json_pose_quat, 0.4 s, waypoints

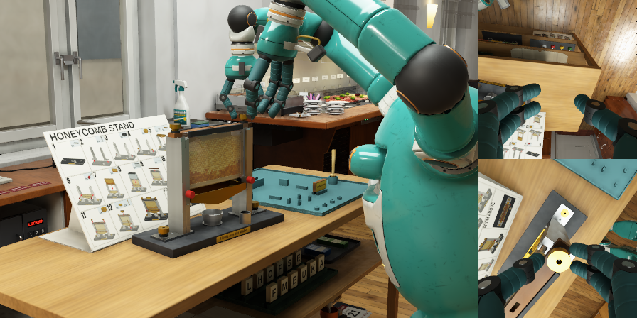R 451 -193 292, -1 -2 -100, -100 -2 1, 28, tips 0 -23 146, 12 22 147, -12 22 147. L 377 324 364, 25 -10 -96, 44 90 3, 38, tips 0 28 146, 12 -27 146, -12 -27 147. Base. Camera 319 1374 480, 9 -98 -19, -100 -9 0
{"right": {"position": [0.451, -0.193, 0.292], "rotation": [0.009, 0.716, -0.699, 0.001], "gripper": 0.028, "thumb": [0.000, -0.023, 0.146], "index": [0.012, 0.022, 0.147], "middle": [-0.012, 0.022, 0.147]}, "left": {"position": [0.377, 0.324, 0.364], "rotation": [0.136, 0.226, 0.964, -0.018], "gripper": 0.038, "thumb": [0.000, 0.028, 0.146], "index": [0.012, -0.027, 0.146], "middle": [-0.012, -0.027, 0.147]}, "base": [0.000, 0.000, 0.000]}

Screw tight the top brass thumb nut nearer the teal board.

{"right": {"position": [0.450, -0.191, 0.293], "rotation": [0.010, 0.952, -0.306, 0.003], "gripper": 0.029, "thumb": [0.000, -0.024, 0.146]}, "left": {"position": [0.376, 0.324, 0.365], "rotation": [0.137, 0.226, 0.964, -0.018]}}
